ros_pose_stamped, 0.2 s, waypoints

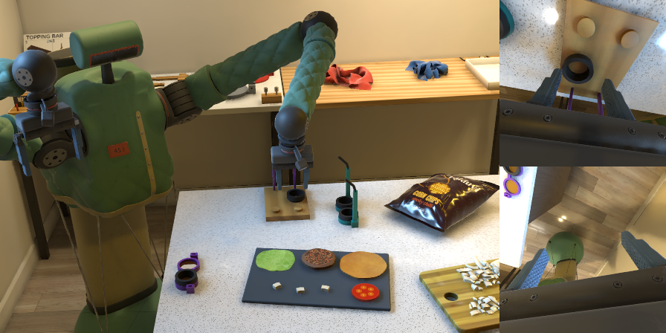R 634 -405 325, 0 0 -100, 0 -100 0, 110. L 702 218 66, -17 12 -98, -59 -81 0, 61. Base. Camera 1963 -820 936, -73 52 -44, 60 80 -6
right_pose: {position: {x: 0.6344, y: -0.4051, z: 0.3248}, orientation: {x: -1.000, y: 0.000, z: 0.001, w: 0.001}}
right_gripper: {position: 0.1100}
left_pose: {position: {x: 0.7015, y: 0.2183, z: 0.0662}, orientation: {x: -0.945, y: 0.311, z: 0.097, w: 0.030}}
left_gripper: {position: 0.0612}
base: {forward: 0.0000, left: 0.0000, turn_left: 0.000}

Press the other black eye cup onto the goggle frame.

right_pose: {position: {x: 0.6343, y: -0.4064, z: 0.3243}, orientation: {x: -1.000, y: 0.000, z: 0.002, w: 0.001}}
left_pose: {position: {x: 0.7049, y: 0.2270, z: 0.0640}, orientation: {x: -0.946, y: 0.307, z: 0.100, w: 0.033}}
base: {forward: 0.0000, left: -0.0001, turn_left: 0.000}
